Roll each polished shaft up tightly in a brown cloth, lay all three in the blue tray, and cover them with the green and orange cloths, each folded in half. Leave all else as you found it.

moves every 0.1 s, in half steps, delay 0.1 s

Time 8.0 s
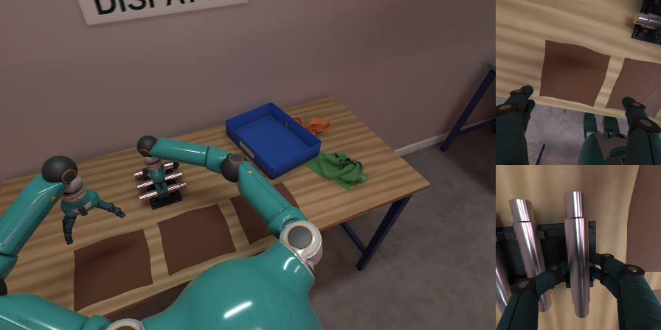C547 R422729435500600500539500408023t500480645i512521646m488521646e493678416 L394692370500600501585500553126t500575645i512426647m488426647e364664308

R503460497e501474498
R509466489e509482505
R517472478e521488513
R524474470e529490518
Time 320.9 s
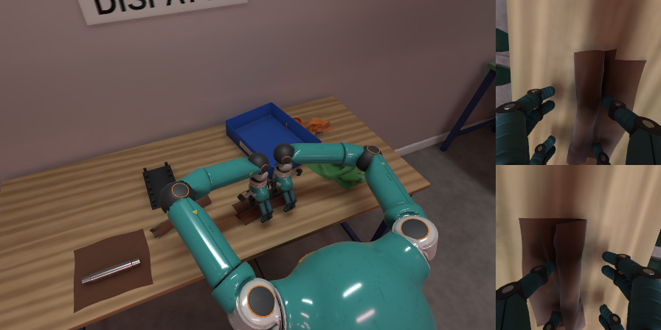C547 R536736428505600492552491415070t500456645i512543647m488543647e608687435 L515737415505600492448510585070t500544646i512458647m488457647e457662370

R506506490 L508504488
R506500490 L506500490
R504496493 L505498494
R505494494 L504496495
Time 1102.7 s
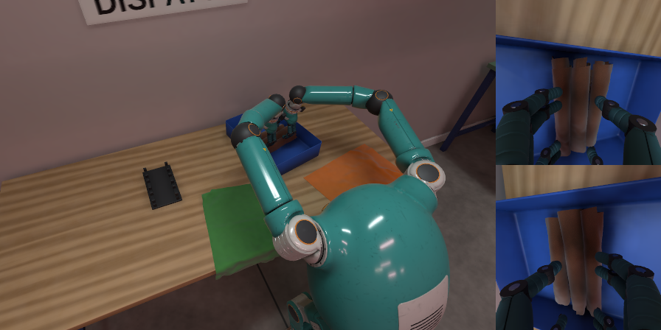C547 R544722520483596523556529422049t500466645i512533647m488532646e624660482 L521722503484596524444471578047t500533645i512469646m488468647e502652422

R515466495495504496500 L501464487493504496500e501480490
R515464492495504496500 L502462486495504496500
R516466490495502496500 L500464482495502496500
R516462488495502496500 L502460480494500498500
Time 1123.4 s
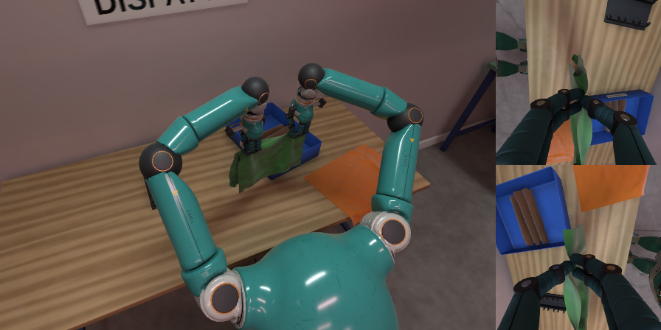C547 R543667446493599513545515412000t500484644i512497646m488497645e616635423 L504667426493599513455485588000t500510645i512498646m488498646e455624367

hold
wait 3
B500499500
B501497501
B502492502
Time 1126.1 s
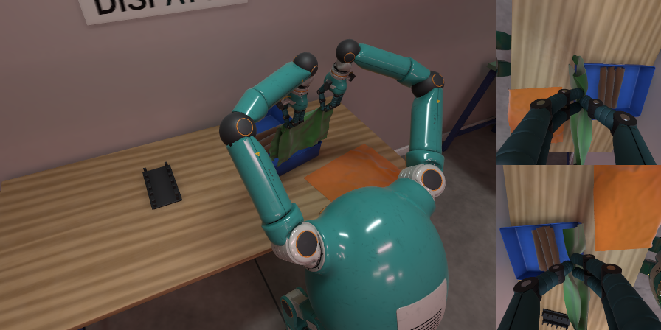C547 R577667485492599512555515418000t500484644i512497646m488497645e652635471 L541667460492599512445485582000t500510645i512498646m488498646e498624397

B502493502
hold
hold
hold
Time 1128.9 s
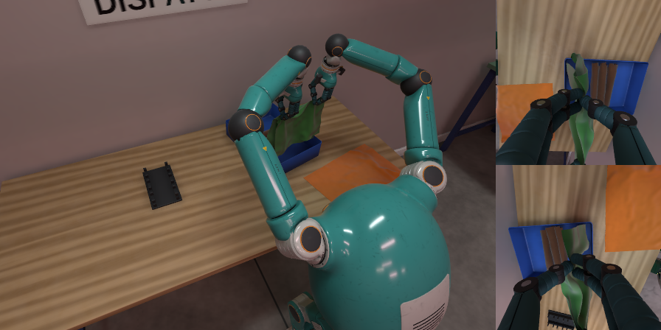C547 R570667495492599512555515418000t500484644i512497646m488497645e643636475 L537668473492599512444485582000t500510645i512498646m488498646e502627404

R476504524e474498499 L486504531
R477504523 L488504529
R477504520 L488506529
R477508520 L489506528
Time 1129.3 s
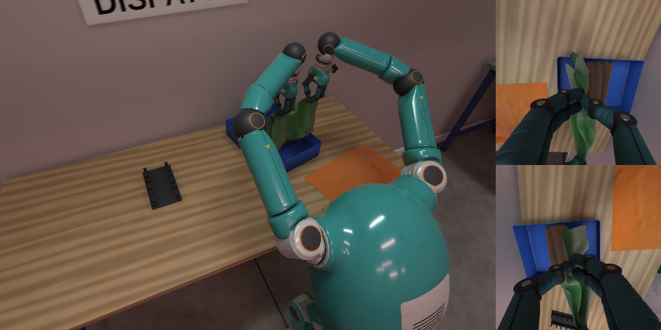C547 R564668501492599512555515418000t500484644i512497646m488497645e635636475 L534669480492599512444485582000t500510645i512498646m488498646e505630409

R480504520 L490506526
R483504517 L490506523
R484504515 L493506520
R485504514 L493504517
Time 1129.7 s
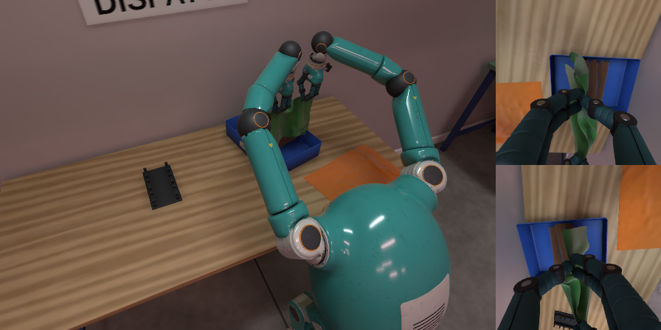C547 R559669505492599512555515418000t500484644i512497646m488497645e630638475 L531670485492599512445485582000t500510645i512498646m488498646e508632412

R489504512 L495502514
R493504508 L496502510
R496502505 L498502506
hold
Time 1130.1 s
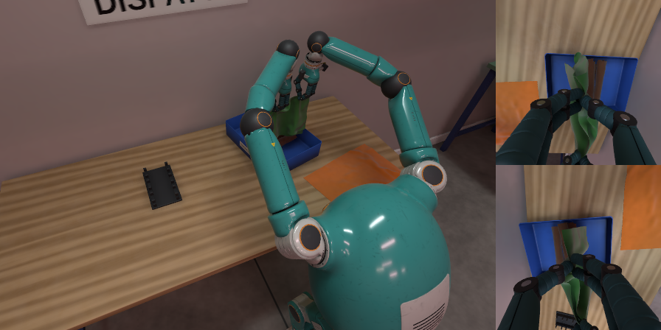C547 R557670507492599512555515418000t500484644i512497646m488497645e628638475 L530671488491599512445485582000t500510645i512498646m488498646e510633414

hold
hold
hold
hold
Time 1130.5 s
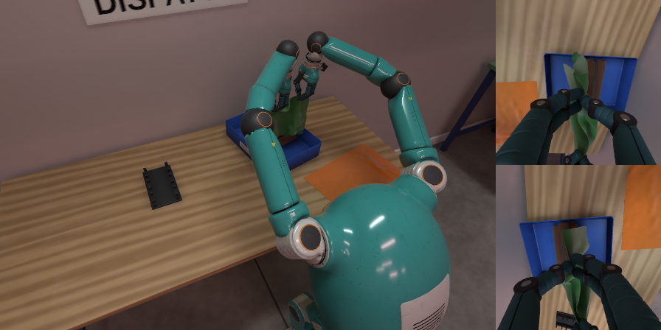C547 R557670507492599512555515418000t500484644i512497646m488497645e628638475 L530671488491599512445485582000t500510645i512498646m488498646e510633414

hold
hold
hold
hold
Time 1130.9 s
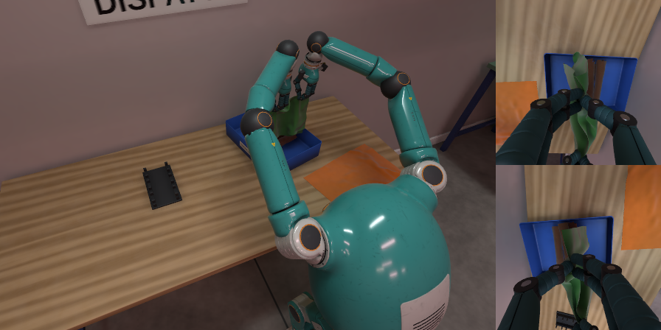C547 R557670507492599512555515418000t500484644i512497646m488497645e628638475 L530671488491599512445485582000t500510645i512498646m488498646e510633414

hold
hold
hold
hold
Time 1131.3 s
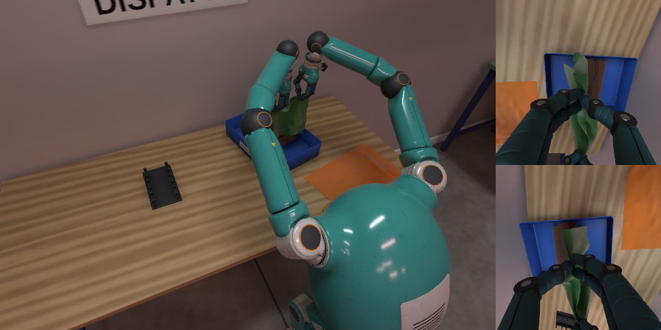C547 R557670507492599512555515418000t500484644i512497646m488497645e628638475 L530671488491599512445485582000t500510645i512498646m488498646e510633414

hold
hold
hold
hold
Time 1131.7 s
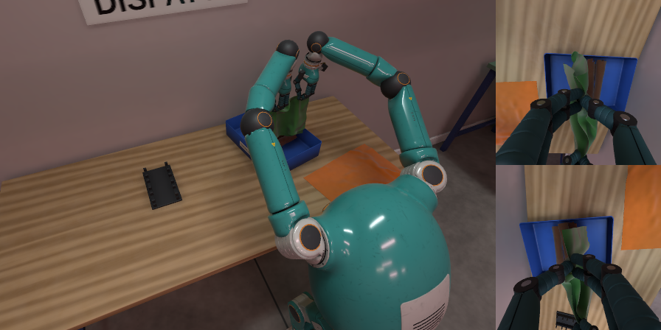C547 R557670507492599512555515418000t500484644i512497646m488497645e628638475 L530671488491599512445485582000t500510645i512498646m488498646e510633414

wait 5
L502500501
R503500503 L503500503
R506500505 L506500505
R508500507 L509500505
R509500505 L510502506
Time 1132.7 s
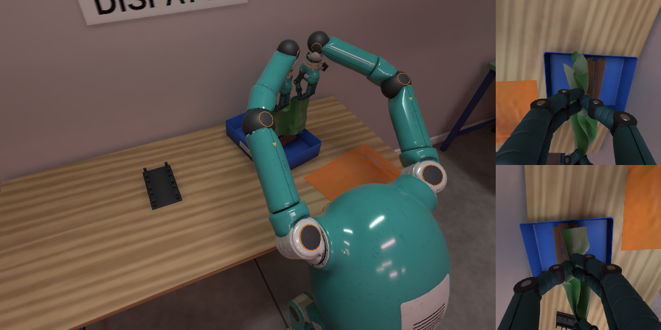C547 R558670508492599512555515418000t500484644i512497646m488497645e628638475 L531671489491599512445485582000t500510645i512498646m488498646e511634414

R510502506 L510502506
R510502506500498500500 L510502506
R508502507 L508500507
R506500505 L506500505
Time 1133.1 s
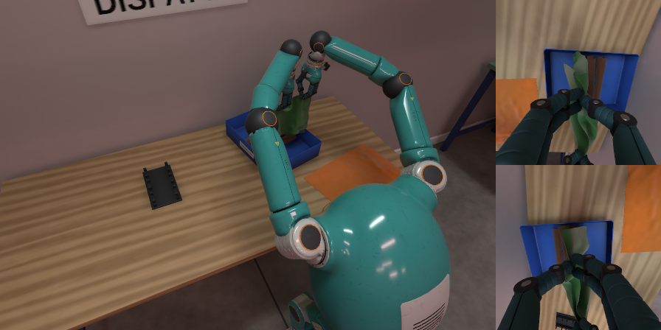C547 R560671509492599512556515418000t500484644i512497646m488497645e630639476 L534671490491599512445485582000t500510645i512498646m488498646e513634416

hold
R502500501 L502500501
L502500501
hold
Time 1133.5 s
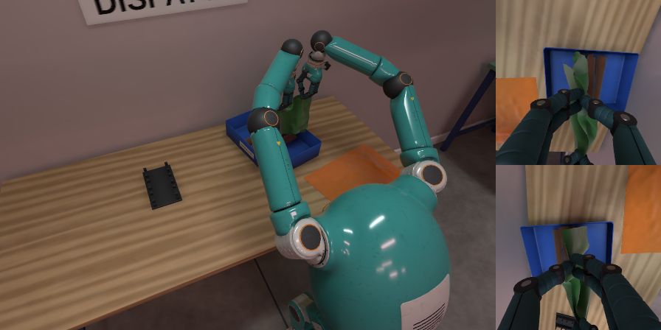C547 R561671510492599512556515418000t500484644i512497646m488497645e630639476 L534671491491599512445485582000t500510645i512498646m488498646e514634416

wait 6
R500502500 L500502500
R501504498 L500504500
R501508498 L500508500
R500510500 L501510498
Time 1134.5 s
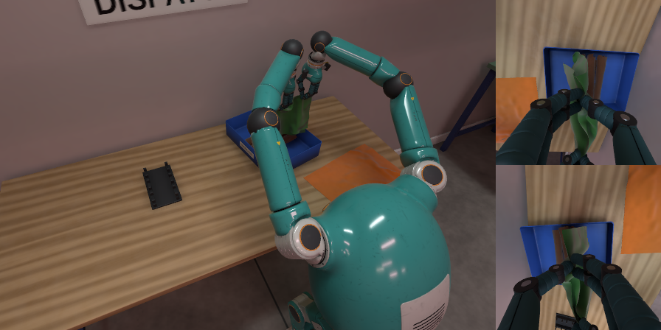C547 R561671509492599512556515418000t500484644i512497646m488497645e631639476 L534672491491599512444485582000t500510645i512498646m488498646e514635416

R500512500 L501512498
R501512498e506498500 L500514500
R501514498 L498516499
R501516498 L498516499
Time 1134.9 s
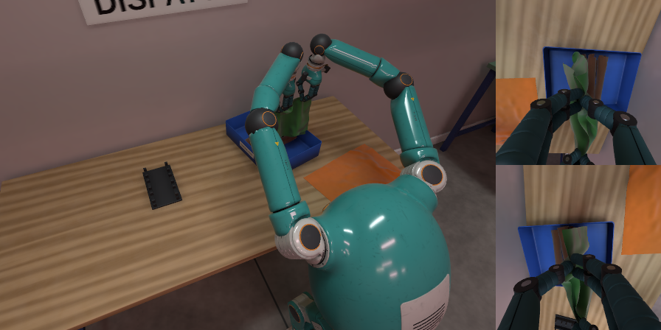C547 R561674509492599512556515418000t500484644i512497646m488497645e632640477 L535674491491599512445485582000t500510645i512498646m488498646e513635416

R501520498 L500516500
R500520500 L501518498
R500518500 L500518497
R501516498 L497518497
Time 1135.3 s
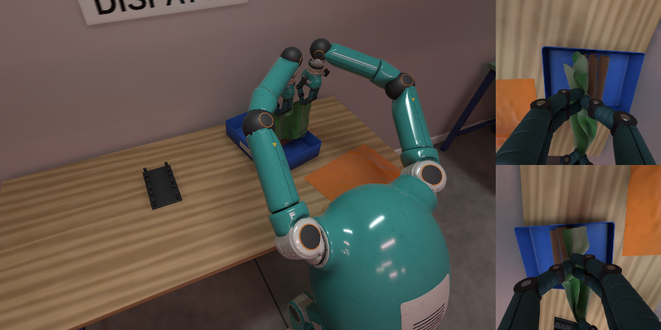C547 R561678509492599512556515418000t500484644i512497646m488497645e633642478 L535679491491599512445485582000t500510645i512498646m488498646e510636416

R503516500 L494516495
R504514501 L491514492
R504512501 L488512489
R503510500 L486512488
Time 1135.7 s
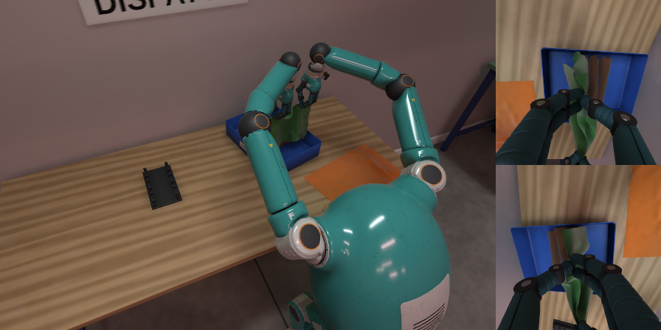C547 R562681509492599512556515418000t500484644i512497646m488497645e635643479 L533682489491599512445485582000t500510645i512498646m488498646e506637415

R506512500 L486510488
R506512500 L488510489
R504512501 L489512491
R503512500 L492514493
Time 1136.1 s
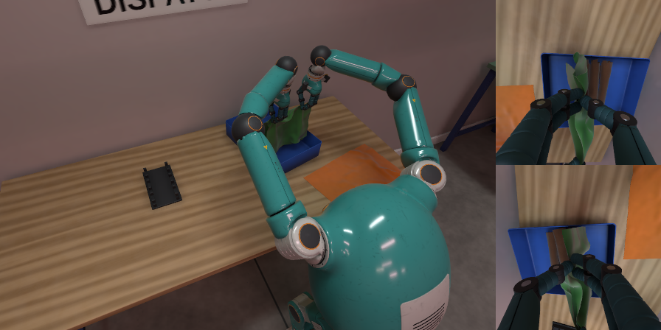C547 R563684509492599512556515418000t500484644i512497646m488497645e636644479 L530684487491599512445485582000t500510645i512498646m488498646e502637412

R503514500 L494512495
R502512501 L495512496
R502510501 L497512497
R500510500 L497510497
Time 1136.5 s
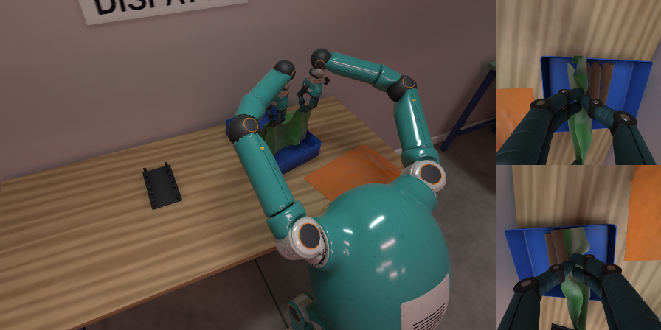C547 R563687510492599512556515418000t500484644i512497646m488497645e637645480 L529687486492599512445485582000t500510645i512498646m488498646e500638412

R501508498 L497508497
R501506498 L498506499
hold
hold
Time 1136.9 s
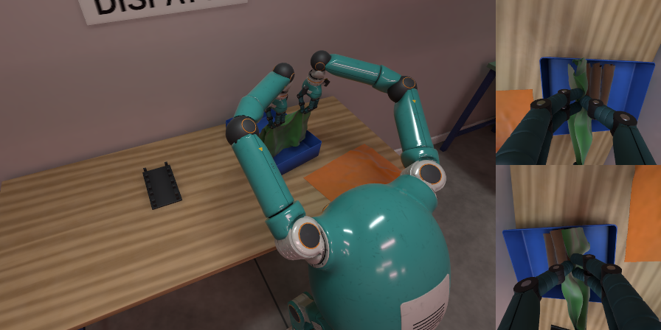C547 R563688509492599512556515418000t500484644i512497646m488497645e638646480 L529689485492599512445485582000t500510645i512498646m488498646e499639412

hold
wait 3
L503500503
R502502501 L507500504
R500502503 L509500505e511494502
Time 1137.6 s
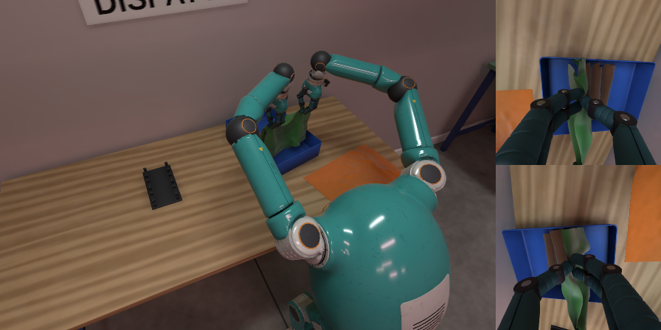C547 R563688509492599512556515418000t500484644i512497646m488497645e638646480 L529689486492599512445485582000t500510645i512498646m488498646e500639412

Re500494497 L510502506
R500500500 L509502508
R500502500 L506504505
R499512502 L502510504
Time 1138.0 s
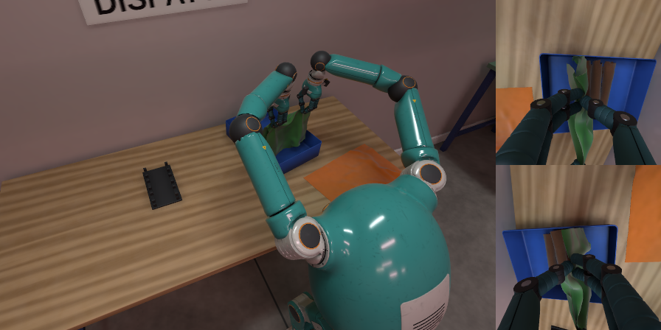C547 R563688510492599512556515418000t500484644i512497646m488497645e638645480 L531689487491599512445485582000t500510645i512498646m488498646e502638413

R499514502 L500514503
R499518502 L500518503
R500520503 L500520503
R499518504 L499518504
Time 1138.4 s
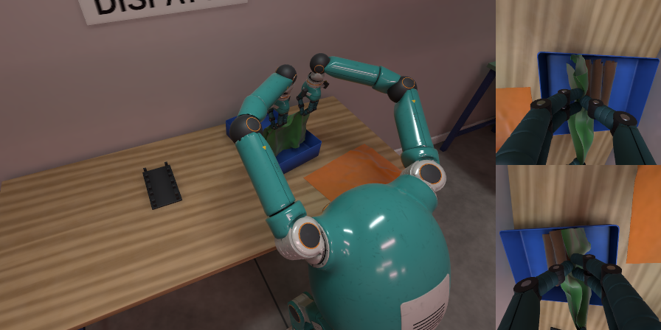C547 R563692510492599512556515418000t500484644i512497646m488497645e638647481 L531693488492599512445485582000t500510645i512498646m488498646e502640414

R495514506502500501500 L495516506
R492512509 L492512509502498501500
R491510513502500501500 L489510512503498503500
R488508516502500501500 L488508516
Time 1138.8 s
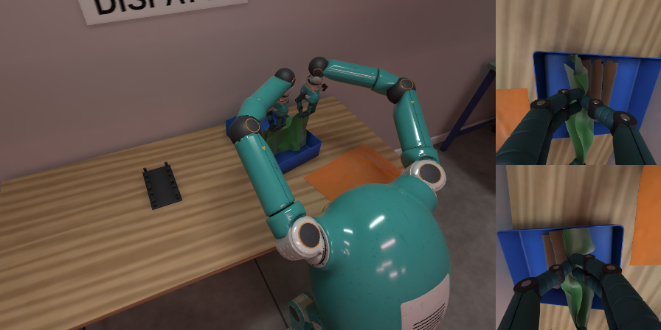C547 R562695512491599513556516418000t500484644i512497646m488497645e637649481 L530696489491599513444484581000t500510645i512498646m488498646e502641415

R487508518503500503500 L487506518503500500500
R488506516 L487506518
R491506516504500501500 L487506515503500503500
R491506513 L491508513
